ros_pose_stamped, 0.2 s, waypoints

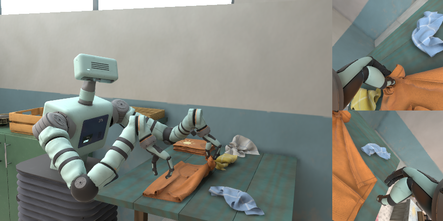R 534 -118 903, 0 0 -100, 100 0 0, 36, tips 13 15 104, 18 64 105, 3 63 105. L 643 179 890, -8 -2 -100, -96 -27 8, 0, tips 13 -30 105, 18 -42 105, 4 -41 105. Base. Camera 985 -1119 1324, -40 90 -16, 91 41 3
right_pose: {position: {x: 0.5343, y: -0.1179, z: 0.9027}, orientation: {x: 0.707, y: 0.707, z: 0.002, w: 0.002}}
right_gripper: {position: 0.0356}
right_thumb: {thumb_x: 0.0127, thumb_y: 0.0152, thumb_z: 0.1040}
right_index: {index_x: 0.0177, index_y: 0.0636, index_z: 0.1049}
right_middle: {middle_x: 0.0033, middle_y: 0.0632, middle_z: 0.1050}
left_pose: {position: {x: 0.6427, y: 0.1794, z: 0.8905}, orientation: {x: 0.797, y: -0.603, z: -0.025, w: 0.033}}
left_gripper: {position: 0.0000}
left_thumb: {thumb_x: 0.0133, thumb_y: -0.0305, thumb_z: 0.1048}
left_index: {index_x: 0.0180, index_y: -0.0421, index_z: 0.1055}
left_middle: {middle_x: 0.0040, middle_y: -0.0411, middle_z: 0.1055}
base: {forward: 0.0000, left: 0.0000, turn_left: 0.000}

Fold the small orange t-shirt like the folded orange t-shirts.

right_pose: {position: {x: 0.5341, y: -0.1179, z: 0.9024}, orientation: {x: 0.707, y: 0.707, z: 0.001, w: 0.002}}
right_thumb: {thumb_x: 0.0126, thumb_y: 0.0153, thumb_z: 0.1040}
right_index: {index_x: 0.0181, index_y: 0.0641, index_z: 0.1047}
right_middle: {middle_x: 0.0033, middle_y: 0.0640, middle_z: 0.1050}
left_pose: {position: {x: 0.6557, y: 0.1773, z: 0.8826}, orientation: {x: 0.780, y: -0.623, z: -0.038, w: 0.049}}
left_thumb: {thumb_x: 0.0189, thumb_y: -0.0693, thumb_z: 0.0803}
left_index: {index_x: 0.0144, index_y: -0.0153, index_z: 0.0886}
left_middle: {middle_x: 0.0043, middle_y: -0.0275, middle_z: 0.0962}
base: {forward: 0.0000, left: 0.0002, turn_left: 0.000}
